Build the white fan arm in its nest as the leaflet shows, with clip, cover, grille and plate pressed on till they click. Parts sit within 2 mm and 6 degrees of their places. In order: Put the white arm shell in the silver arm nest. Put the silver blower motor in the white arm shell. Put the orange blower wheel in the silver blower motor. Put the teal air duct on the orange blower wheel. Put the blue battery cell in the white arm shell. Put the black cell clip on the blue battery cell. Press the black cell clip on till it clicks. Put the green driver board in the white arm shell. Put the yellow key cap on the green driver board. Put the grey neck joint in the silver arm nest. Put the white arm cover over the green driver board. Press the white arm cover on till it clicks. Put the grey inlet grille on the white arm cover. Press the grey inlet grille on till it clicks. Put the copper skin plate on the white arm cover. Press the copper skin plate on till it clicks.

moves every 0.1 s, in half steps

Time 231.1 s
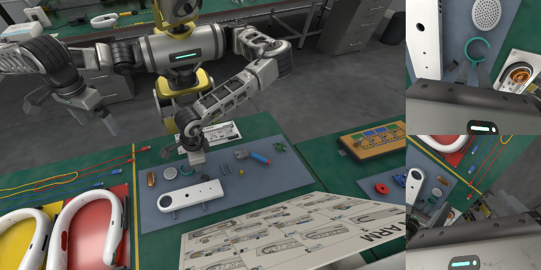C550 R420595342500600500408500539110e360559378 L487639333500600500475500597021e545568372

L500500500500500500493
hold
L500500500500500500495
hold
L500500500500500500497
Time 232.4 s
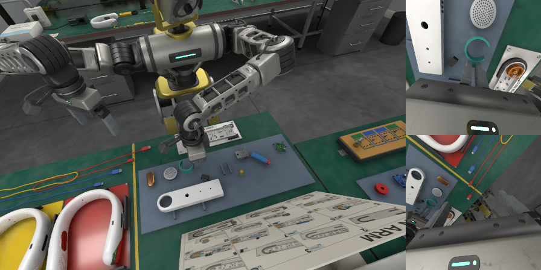C550 R420595342500600500408500539110e360559378 L487634336500600500475500597009e547564373

L507476584e538468519
L507490592502498500500e538474519
L507500592e532478519
L507504584
L506508559500500500500
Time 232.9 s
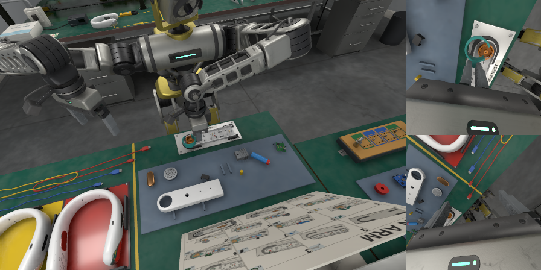C550 R420595342500600500408500539110e360559378 L488631359500600500474500597009e555557378

L503512535
L502510514
L499504504502500500500
hold
hold
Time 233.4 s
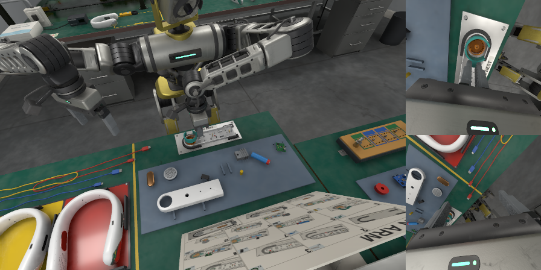C550 R420595342500600500408500539110e360559378 L489633364500600500474500597009e557557379

hold
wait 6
L502504500502500500500
L502506500504500501500
L502510500508500501500
L500512500510502503500
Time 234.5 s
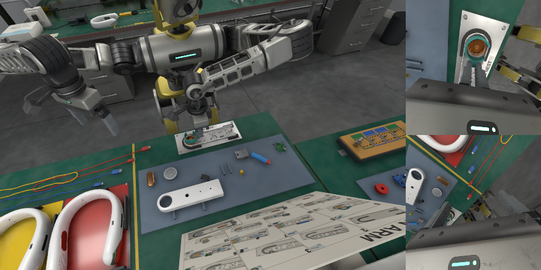C550 R420595342500600500408500539110e360559378 L489634364499600503474497597009e557559378

L500512500508500503500
L500510500506500501500
L500508500504500501500
L500506500
L500504498
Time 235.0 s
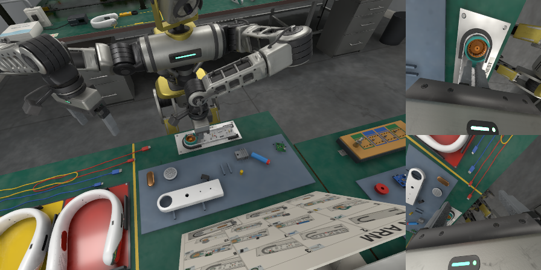C550 R420595342500600500408500539110e360559378 L489636364498600508474491596009e557562377

L501502496
L501502496494500497500
L500504498488500496500
L500506502488500498500
L497508504490500499500
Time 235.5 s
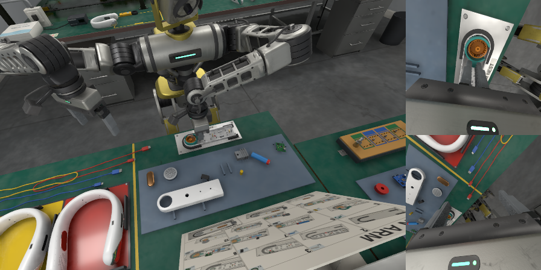C550 R420595342500600500408500539110e360559378 L489637363499600502474498597009e557561378

L498508502
L498506500
hold
hold
hold
L500500500500500500508
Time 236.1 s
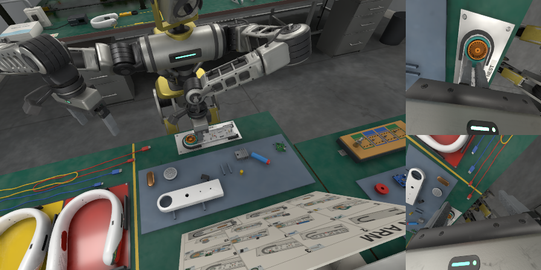C550 R420595342500600500408500539110e360559378 L489638364500600500474500597009e556561377

hold
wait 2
L500498500
L500484500e499486504
L504468499500496500503e503474510
L524462489500472500500e518478517
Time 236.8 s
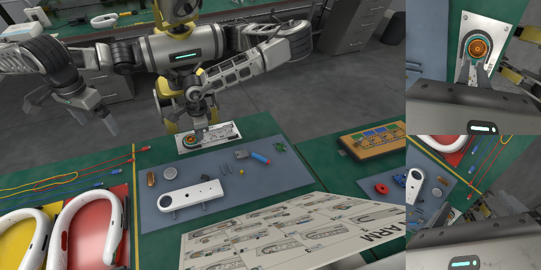C550 R420595342500600500408500539110e360559378 L489635363500600500473500596020e556558378

L545466478500444500504e537480525
L561478470500424500500e545484528
L567490467500414500504e544488530
L571496465500410500500e542490530
L571500467500410500504e539494528
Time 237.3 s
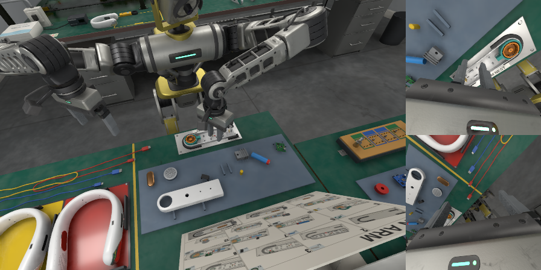C550 R420595342500600500408500539110e360559378 L505630356500600500418500557028e567554386

L569500467500412500500e535496527
L569500467500412500504e531496526
L571500465500412500500e527496524
L571500465500412498504e523496521
L571500467500410498500e520498519
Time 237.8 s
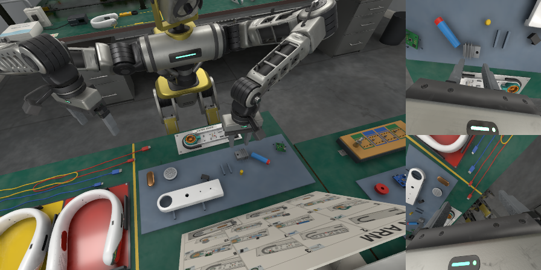C550 R420595342500600500408500539110e360559378 L523630348500600500401500485040e576553393

L569502467500412500504e518500517
L565506469500418500500e514502514
L558510472500426500500e511504510
L539516481500452500500
L517522490500478500500
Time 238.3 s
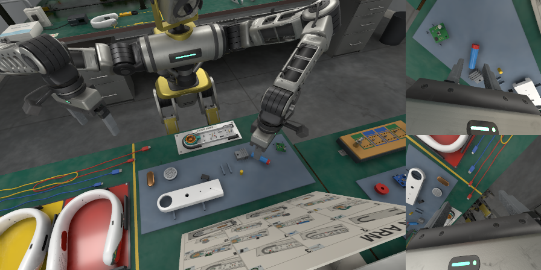C550 R420595342500600500408500539110e360559378 L540632340499600500440500420044e579554396

L505516497
L500506500498498498500
hold
L500500500500500500500
L500500500
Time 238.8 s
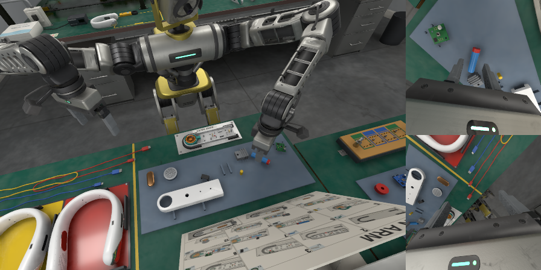C550 R420595342500600500408500539110e360559378 L541634339500600500443500418044e579555396

hold
hold
L500510500500500500486
L500522498
L500526498
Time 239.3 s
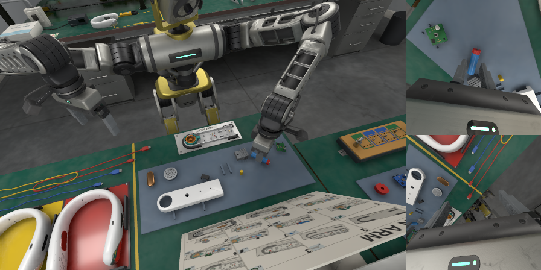C550 R420595342500600500408500539110e360559378 L541637339500600500443500418030e579556395

L500522500
L500512500
hold
hold
L500500500500502500470
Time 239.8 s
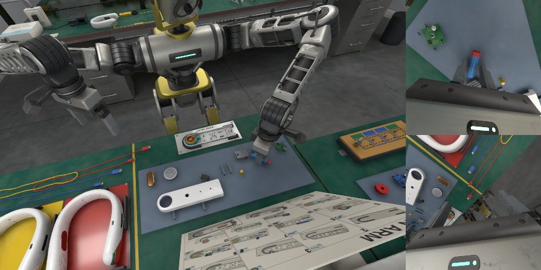C550 R420595342500600500408500539110e360559378 L541639339500600500443500418030e579557394

hold
L500500500500500500500
hold
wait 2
L500484500
L497470504500504500500
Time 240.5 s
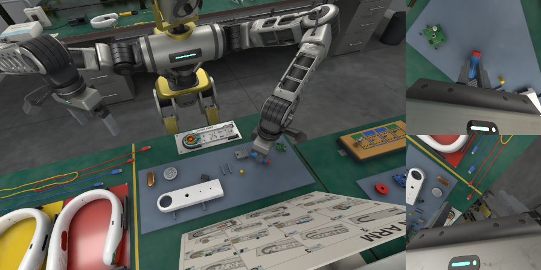C550 R420595342500600500408500539110e360559378 L541638339500600500443500418017e579557394

L486464514500530500500e501480510
L472470526500558500500e501482510
L463480535500578500500e503492508
L458490541500586500500e503500505
L458496541500586500500e500500500
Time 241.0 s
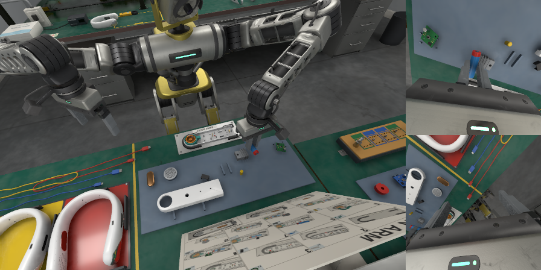C550 R420595342500600500408500539110e360559378 L532631347500600499405500467017e580554397

L458498541502586500500e498502498
L456500540502588500500e497506494
L456500540500588500500e497504494
L458500541500588500500e491500491
L458500541500588500500e491502491
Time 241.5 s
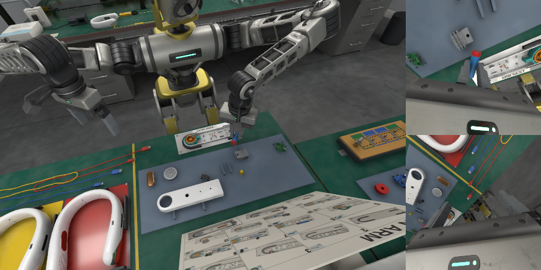C550 R420595342500600500408500539110e360559378 L522631357500600500408500540017e579554395

L458500541500588500500e489504488
L458502539500586500500e488504486
L461504537502580500500e486504484
L465506534502570500500e486504484
L477510523500548500500
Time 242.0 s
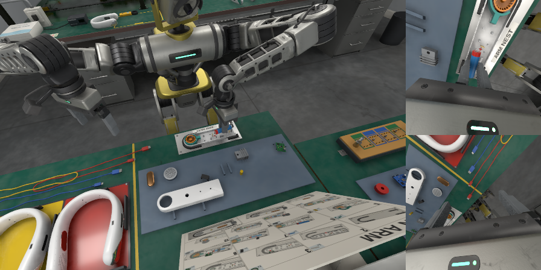C550 R420595342500600500408500539110e361559378 L510632368500600500467500594017e575555391

L486512512500526500500
L495510505500512500500
hold
hold
hold
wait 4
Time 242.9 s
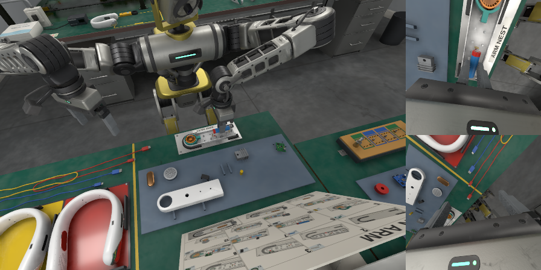C550 R420595342500600500408500539110e360559378 L509634369500600500474500597017e574557390

hold
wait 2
L498500498496500512500
L498500498495500522500
L498506500496500516500
L498510500499500506500
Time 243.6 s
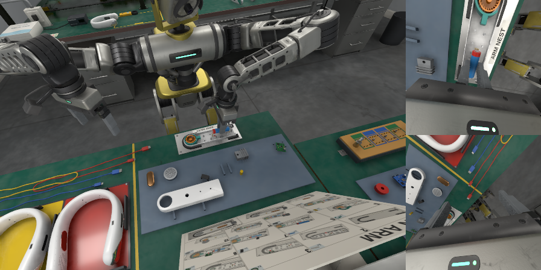C550 R420595342500600500408500539110e360559378 L509634369490599497474500597017e579559394

L502508500
L506502501
L504502501501500494500
L500506500502500486500
L498510500504498484500
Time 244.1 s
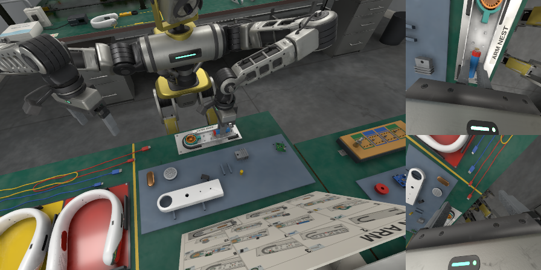C550 R420595342500600500408500539110e360559378 L509636369496600499474500597017e578559392

L498512500504500488500
L498514500
L498520500500500498500
L498524500
L498524500
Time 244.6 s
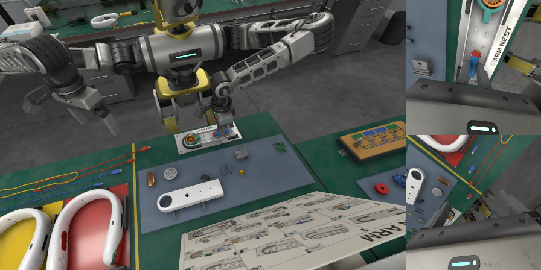C550 R420595342500600500408500539110e361559378 L509639369501600499474501597017e574559389

L498522500
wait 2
L500510500
L500502500
L500500500
L500500500500500502510
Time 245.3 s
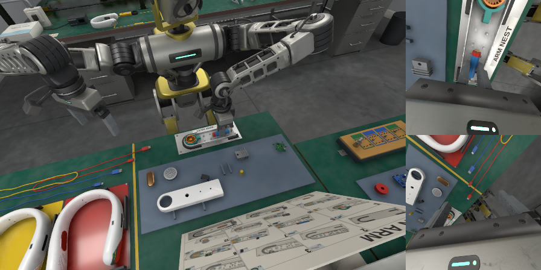C550 R420595342500600500408500539110e360559378 L509639369501600500474500596017e574560388

L500500500500500502507
hold
hold
L498498500
L500482500e497482506
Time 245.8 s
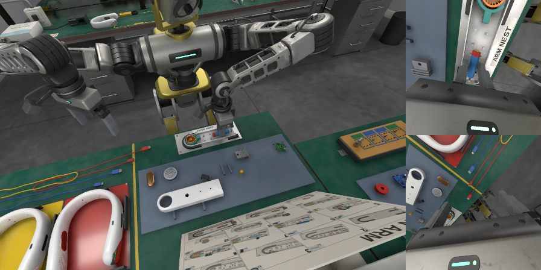C550 R420595342500600500408500539110e360559378 L509638369500600500474500596024e574560389

L504466501e502476512
L527454506
R502502498500500500496 L557450512
R517506496 L582460517
R536512491500500500490 L596476521
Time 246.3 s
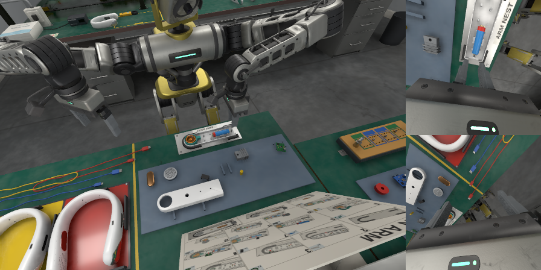C550 R422596341500600500408500539096e361558377 L523627372499600500474500596024e584556401

R561522484500498500500 L602484522e564516594
R582530479500496500489 L602486520e555520597
R592536474 L602488520e549530598
R599538473500498500489 L604488523e541536599
R599538473498496500500 L604486523
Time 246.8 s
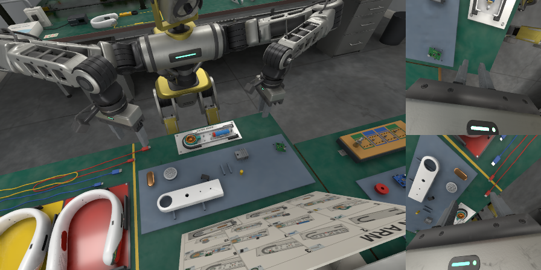C550 R446605335499600501407499537074e377548364 L550623378499600500474500597024e599563428

R599538473498496500489 L602486520
R601538474e594488450 L598488520
R601538474500498498489e597494455 L591490517
R601536472500496498500e599504459 L567492513
R599536471498496498490e598512463 L543494508
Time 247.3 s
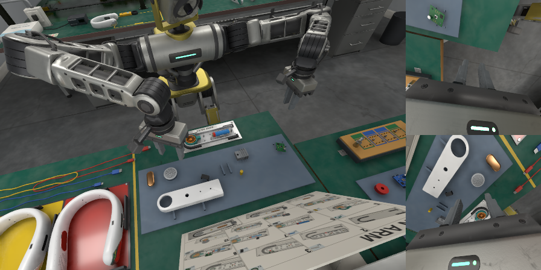C550 R470614329499600501406499534052e403545351 L572620383499600500474500597024e603573448

R599540473e597522467 L522496503
R594546475500498500495e597528473
R576560478500498500500
R553568485
R525560491
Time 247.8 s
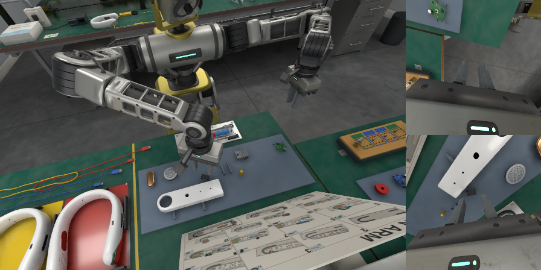C550 R493630323499600501405499532037e426554344 L575620383500600500474500596024e603574449

R507544495
R500522498
R500506500
hold
hold
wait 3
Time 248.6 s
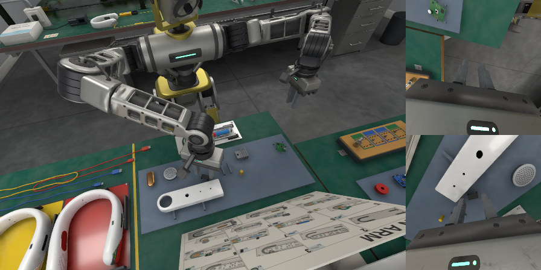C550 R493634323500600500405500532037e428557343 L575620383500600500474500596024e603574449

R500512498500498500495
R501524496
R500528498
R500522500
R500514500
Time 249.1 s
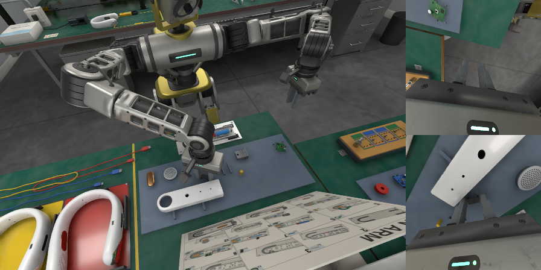C550 R493640323500600500405500531032e429560342 L575620383500600500474500596024e603574449

hold
hold
R500500500500500500468
hold
hold
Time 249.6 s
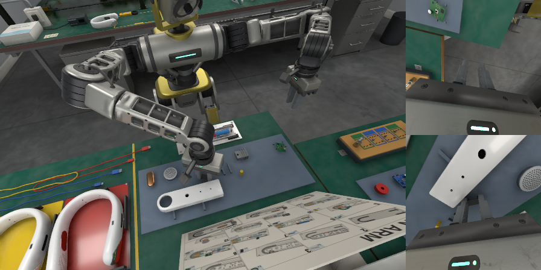C550 R493640323500600500405500531024e429560342 L575620383500600500474500596024e603574449

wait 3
R500484500
R501470504500502500500
R509462525500514500500e500468512
R517464549500530500500e508462515
R525476570500544500500e518460519
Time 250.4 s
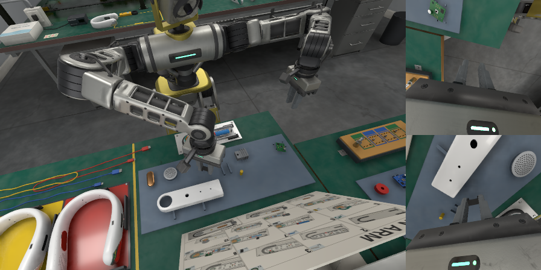C550 R495633328500600500409500542024e429554344 L575620383500600500474500596024e603574449

R531490585500552500500
R532498591500556500500
R532498591500556500500
R532500589502556498500
R532500589500556498500
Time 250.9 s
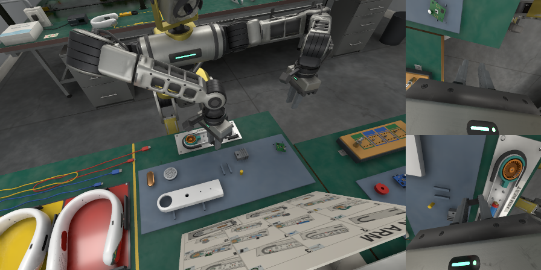C550 R503632352500600500441500581024e438545351 L575620383500600500474500596024e603574449

R529502583500552500500e549466537
R526504572500546500500
R517508551502532500500
R510512528502518500500
R505508511500508500500
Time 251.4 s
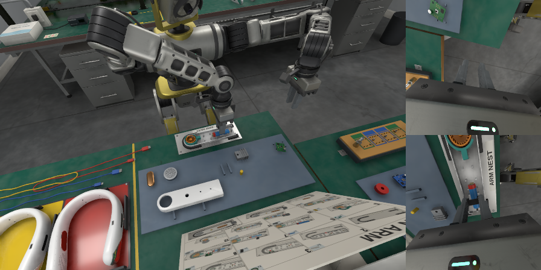C550 R509633369500600500473500596024e449539358 L575620383500600500474500596024e603574449

hold
hold
hold
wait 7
R500502500
R500504500
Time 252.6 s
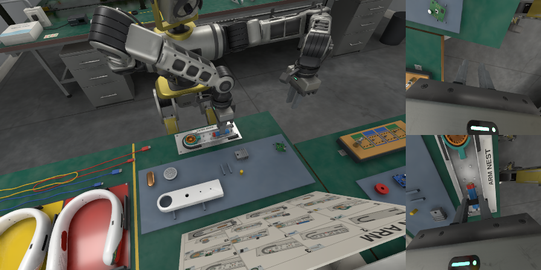C550 R509634369500600500474500597024e450539359 L575620383500600500474500596024e603574449

R500508500
R500508500
R500508500
R500508500
R500510500
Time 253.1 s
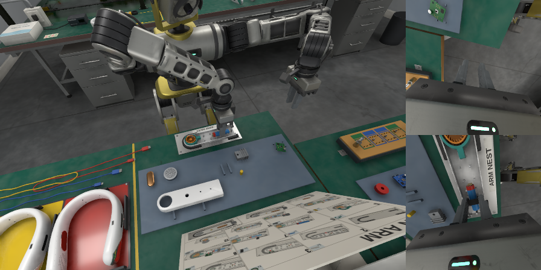C550 R509636369500600500474500596024e450540358 L575620383500600500474500596024e603574449

R500508498
R500506498
R500506500
hold
hold
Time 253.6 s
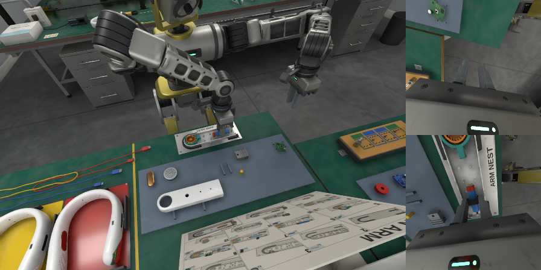C550 R509637369500600500474500597024e451541358 L575620383500600500474500596024e603574449

R500502500500500500510
R500502500500500500508
R500500500
R500494502
R500488500
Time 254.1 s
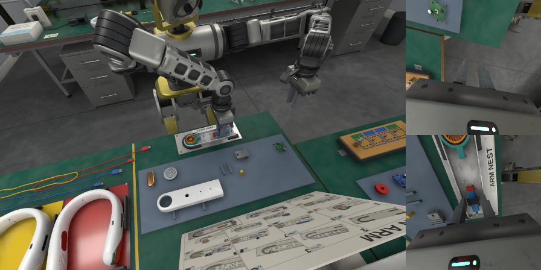C550 R509637369500600500474500596032e451541358 L575620383500600500474500596024e603574449

R500484500
R500486500
R500492500
hold
hold
